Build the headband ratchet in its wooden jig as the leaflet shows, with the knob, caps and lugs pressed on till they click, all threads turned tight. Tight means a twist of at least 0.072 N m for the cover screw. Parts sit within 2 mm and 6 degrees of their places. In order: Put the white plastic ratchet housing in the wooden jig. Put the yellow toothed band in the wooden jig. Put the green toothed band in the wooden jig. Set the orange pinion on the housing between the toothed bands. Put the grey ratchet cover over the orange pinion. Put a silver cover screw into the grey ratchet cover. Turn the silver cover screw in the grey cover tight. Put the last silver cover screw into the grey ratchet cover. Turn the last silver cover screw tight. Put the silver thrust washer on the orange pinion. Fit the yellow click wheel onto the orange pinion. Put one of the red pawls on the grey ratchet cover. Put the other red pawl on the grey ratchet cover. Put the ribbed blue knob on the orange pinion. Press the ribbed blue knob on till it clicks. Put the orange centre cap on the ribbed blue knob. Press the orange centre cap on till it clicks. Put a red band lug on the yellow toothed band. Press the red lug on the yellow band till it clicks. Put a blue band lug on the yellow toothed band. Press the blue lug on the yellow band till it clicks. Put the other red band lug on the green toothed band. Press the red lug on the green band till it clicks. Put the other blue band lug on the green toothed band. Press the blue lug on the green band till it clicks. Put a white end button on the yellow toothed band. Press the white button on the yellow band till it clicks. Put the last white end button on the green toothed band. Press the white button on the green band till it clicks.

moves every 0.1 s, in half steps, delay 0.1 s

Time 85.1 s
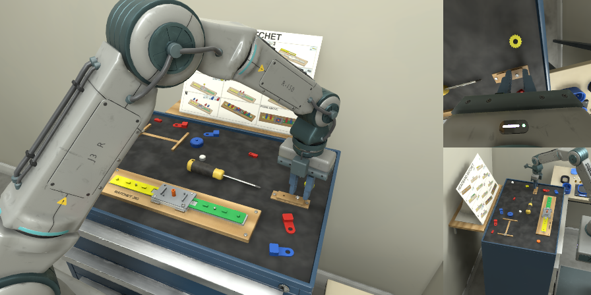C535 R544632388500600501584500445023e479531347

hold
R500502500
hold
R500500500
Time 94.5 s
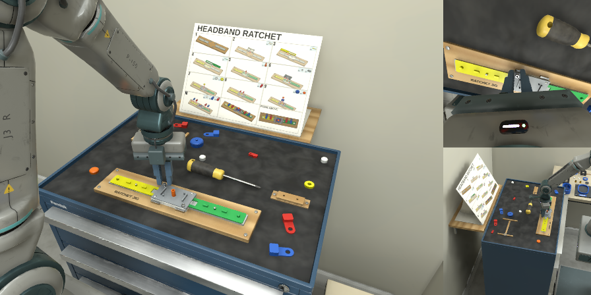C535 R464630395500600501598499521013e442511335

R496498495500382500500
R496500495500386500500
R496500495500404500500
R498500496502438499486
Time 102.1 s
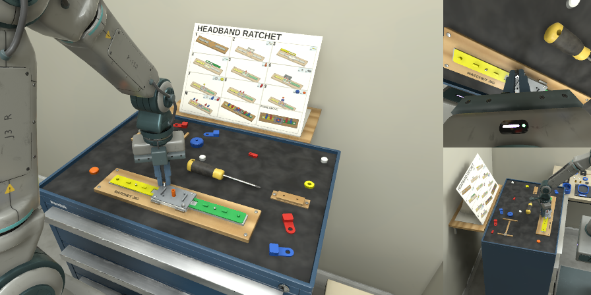C535 R464630395500600501600500494008e441511336

R505500497500596500500
R504500498500570500500
R502500499500538500500
R502500499
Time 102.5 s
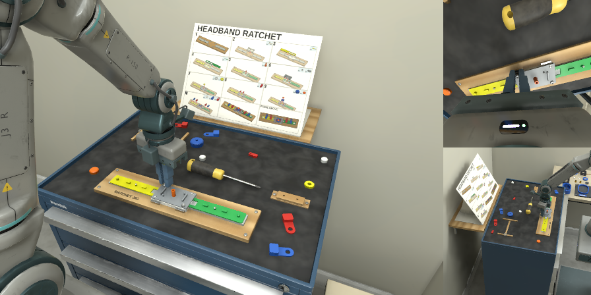C535 R465630395501600501577500436008e439511337

hold
hold
R498500501500450500510
R495500503500400500506
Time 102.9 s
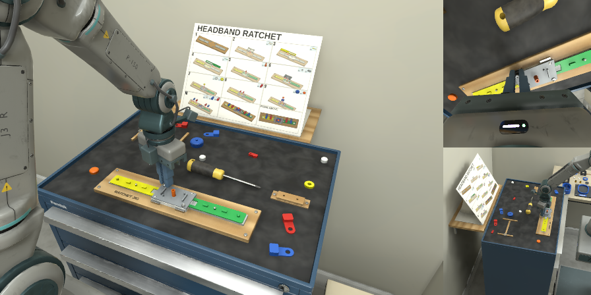C535 R465630395500600501576500435008e439511336

R494500501500382500500
R494500501500380500500
R493500499500380500500
R492500497499382498500e513500489
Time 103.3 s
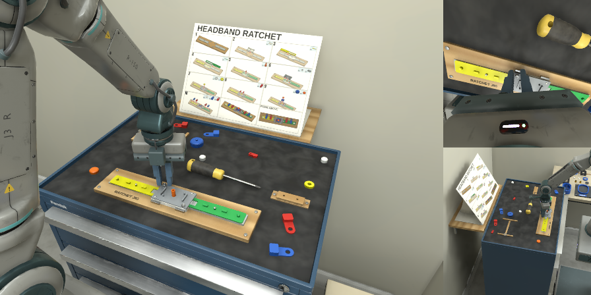C535 R464630395500600501599500510014e441511336

R494500496499382498500
R496500495500384500500
R496500497500404500500
R498498496500440500486
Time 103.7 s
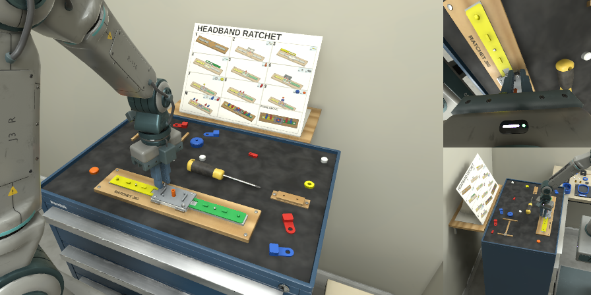C535 R462630394500600501547499588014e444511333

R502498499500512500500
R503500505500582500500
R504500505500614500500
R506500504501620502500
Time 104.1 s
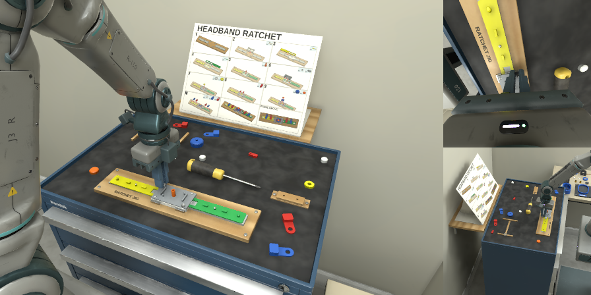C535 R462630394501600501558499582007e443511334

R508502503501620502500
R507502501500620500500
R506502499500618500500
R508502498500614500500
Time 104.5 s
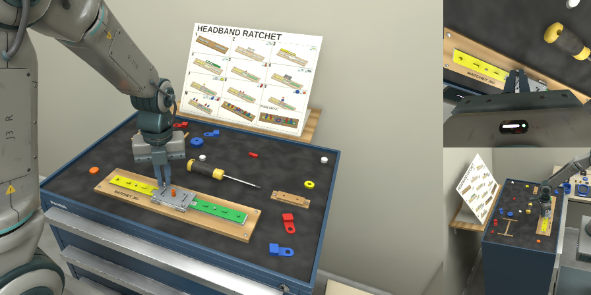C535 R464630395500600501600500505007e442511335

R505502497500596500500
R504502498500562500510
R500500500500488500506
R496502502500418500500
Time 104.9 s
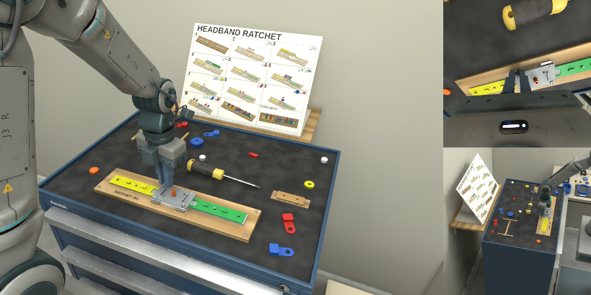C535 R465630395500600501581500442017e440511336

R494500501500386500500
R494500501500380500500
R493500499499380498500
R492500497499380498500
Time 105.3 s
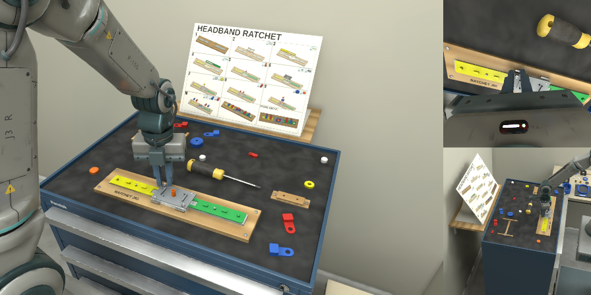C535 R464630395500600501599500510013e442511335

R494500496500380500500
R496500495500386500500
R498500496500406500500
R498498496500438500487
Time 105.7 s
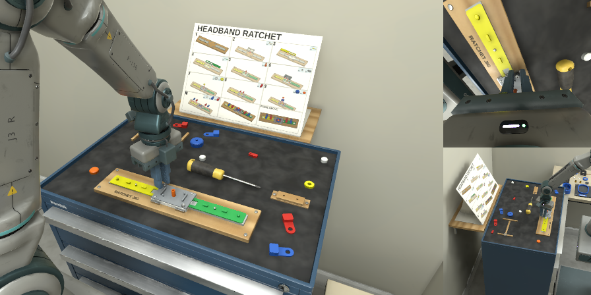C535 R463630394500600501555499583013e443511334

R500500500500512500500
R503500505500582500500
R504500505500614500500
R506500504500620500500
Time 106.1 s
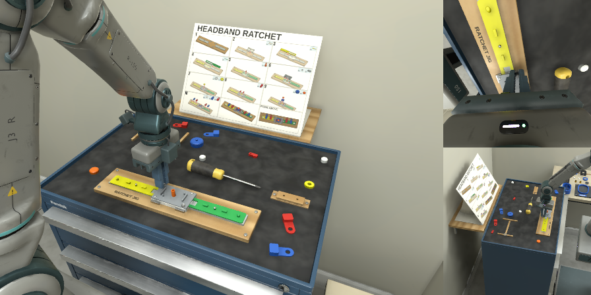C535 R462630394500600501558499582008e443511334

R506500504500620500500
R507500501500618500500
R506500499501618502500
R508500498501616502500
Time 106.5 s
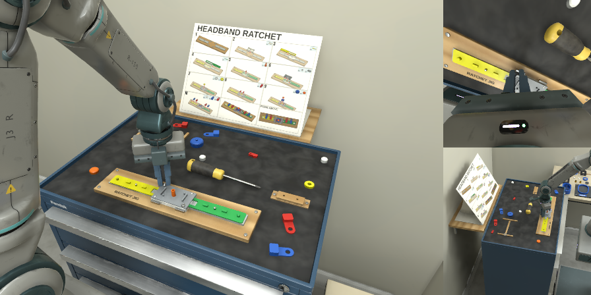C535 R464630395501600500600499506008e441511336

R506500499500596500500
R504500498500570500500
R503500496500538500500
hold
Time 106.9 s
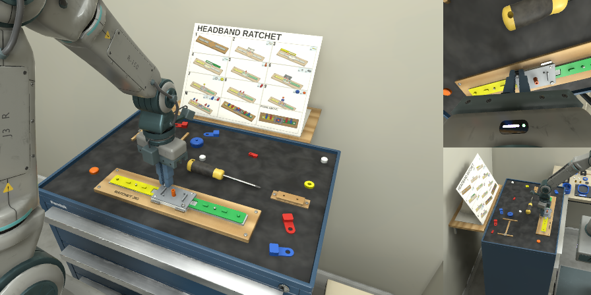C535 R465630395500600501579500439008e440511336

hold
hold
R498500501500450500510
R495500503500400500506
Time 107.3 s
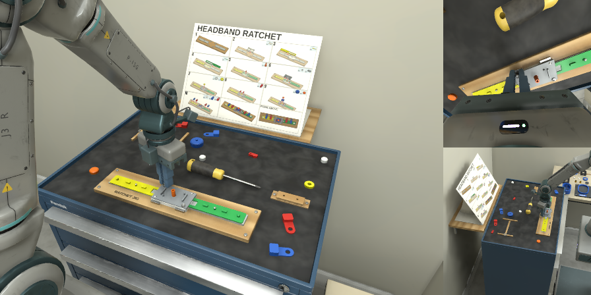C535 R465630395500600501576500435008e440511336

R495500503500382500500
R494500501499380498500
R493500499501380497500
R493500499500382500500
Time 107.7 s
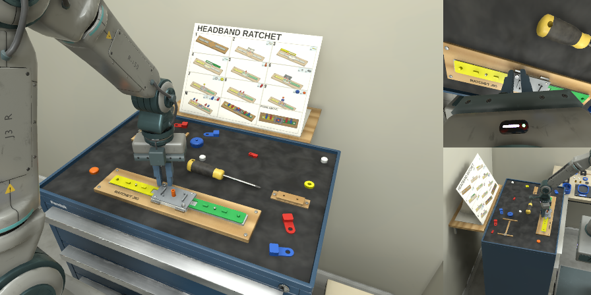C535 R464630395501600501598499522014e442511335

R494500496500382500500
R496500495500384500500
R497498495500404500500
R498498496500440500486
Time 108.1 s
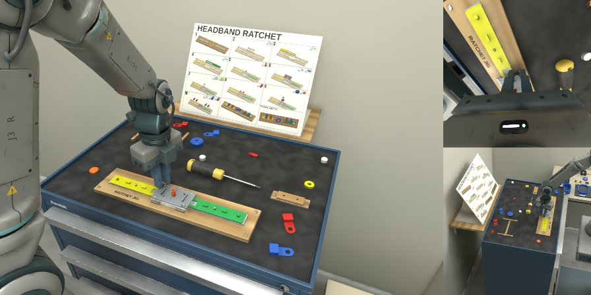C535 R462630394500600501547499588014e443511333

R500500500500512500500
R502502504500582500500
R505500506500614500500
R507500505500618500500
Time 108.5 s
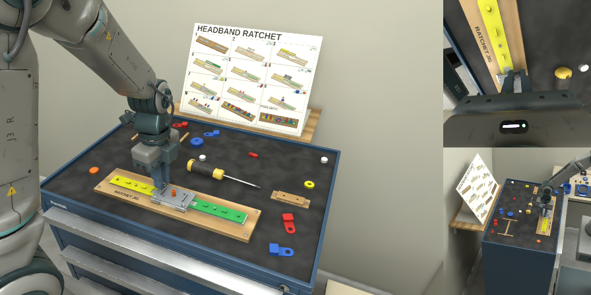C535 R463630394500600501567499574014e442511334

R506500504500618500500
R507500501501620502500
R506500499501620502500
R505500497500616500500
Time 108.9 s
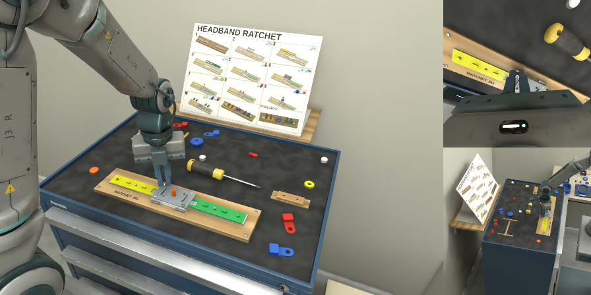C535 R464630395500600501600500494008e441511336

R505500497500594500500
R504500498500560500510
R500500500500488500506
R496500502500418500500
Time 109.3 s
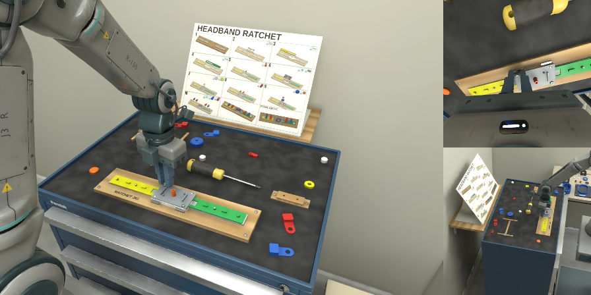C535 R465630395501600501582500442018e440511336

R494500501500386500500
R494500501500382500500
R493500499500382500500
R492500497499380498500
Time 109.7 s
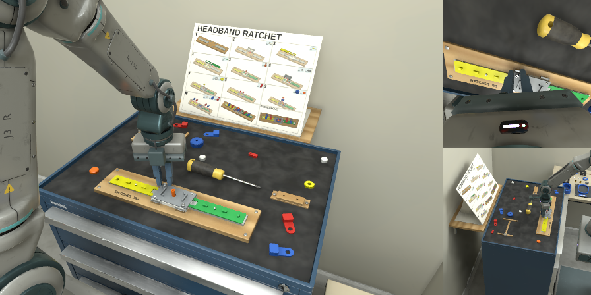C535 R464630395500600501598499521014e442511335

R494500496499380498500e515500490
R496500495500384500500
R498500496500406500500
R498500496500440500486
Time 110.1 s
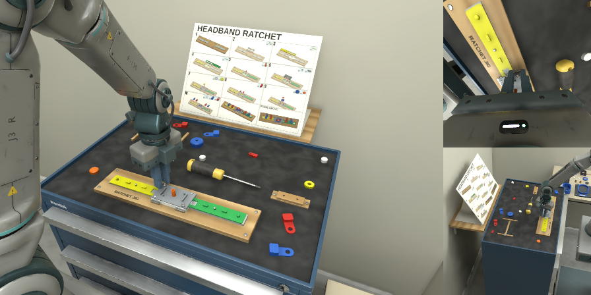C535 R463630394500600501555499584014e444511334

R500500500500512500500
R502500504500582500500
R504500505500614500500
R506500504500620500500
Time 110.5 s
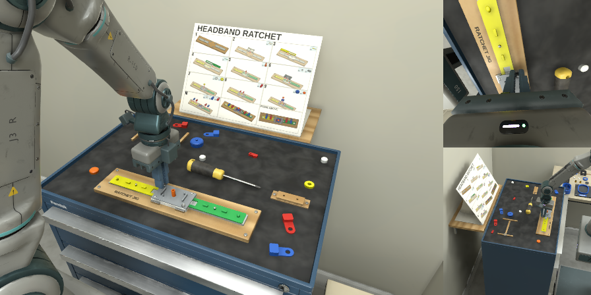C535 R463630395501600501567499575008e443511334

R506500504501618502500
R507500501501618502500
R507500501500620500500
R508500498500616500500
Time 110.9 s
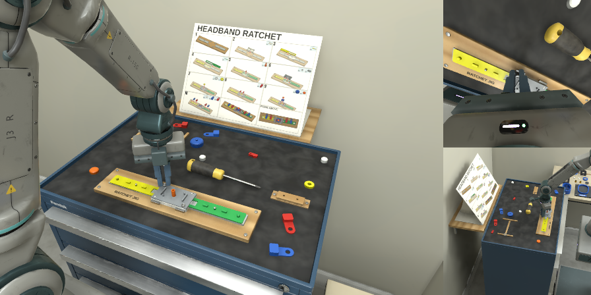C535 R464630395500600501600500495008e441511336

R505500497500594500500
R504500498500568500500
R504500498500538500500
hold
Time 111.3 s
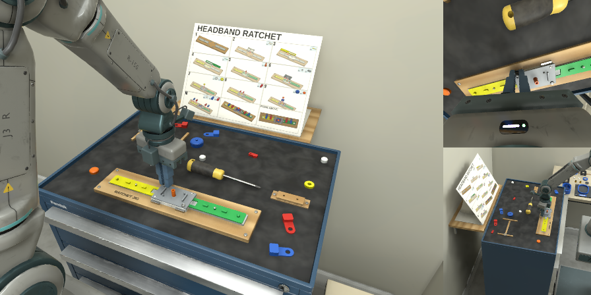C535 R465630395501600501580500440008e440511336

hold
R498500501500450500510
R495500503500400500506
R494500501500382500500
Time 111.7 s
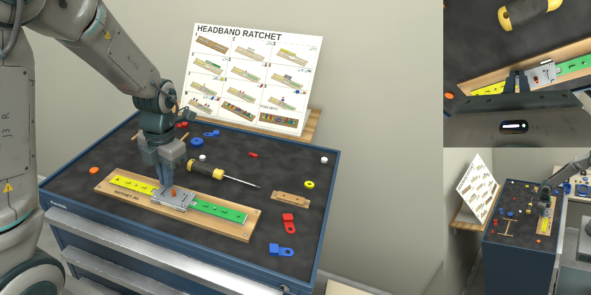C535 R465630395500600501585500447010e440511336

R493500499500382500500
R493500499500380500500
R493500499499380498500
R494500496499382498500
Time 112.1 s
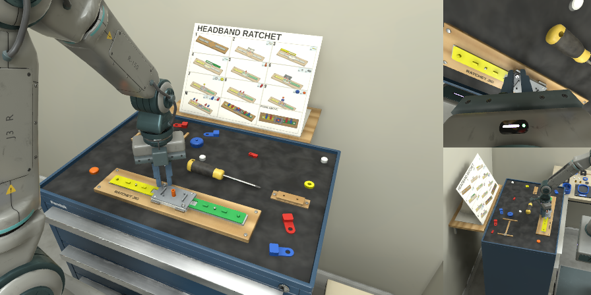C535 R463630395500600501590499543014e443511335

R496500495500386500500
R497500495500404500500
R498500496500438500486
R501498502500512500500
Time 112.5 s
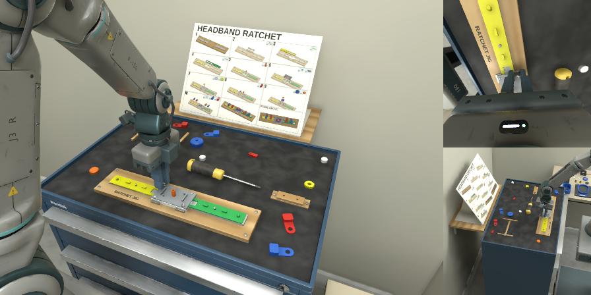C535 R462630394500600501541499591014e444511334

R503500505500582500500
R504500505500614500500
R506500504500620500500
R505500502501620502500
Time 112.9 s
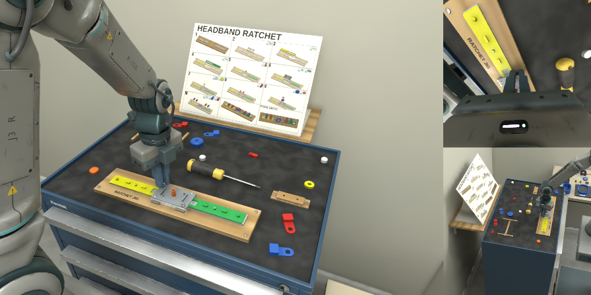C535 R463630395501600501581499558008e442511335

R507500501501620502500
R509500500500618500500
R508500498500614500500
R505500497500596500500
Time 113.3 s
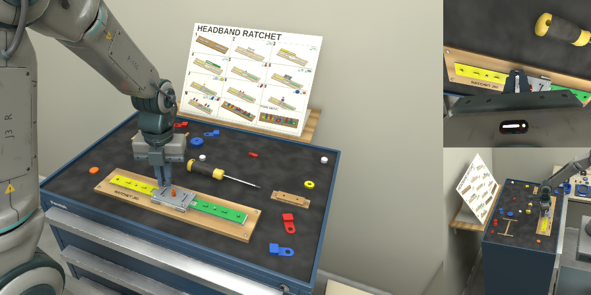C535 R464630395500600501596500473008e441511336

R503500496500562500510
R500500500500488500506
R496500502500418500500
R494500501500386500500
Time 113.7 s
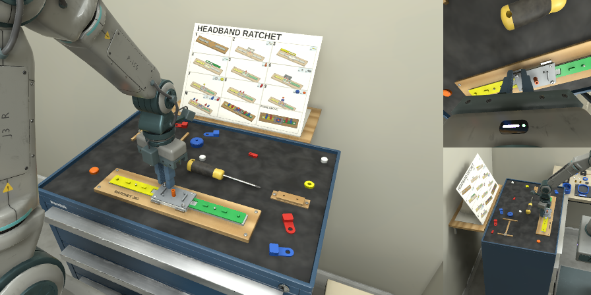C535 R465630395500600501585500448014e440511336

R494500501500380500500
R493498499499380498500
R492500497499382498500
R494500496500382500500
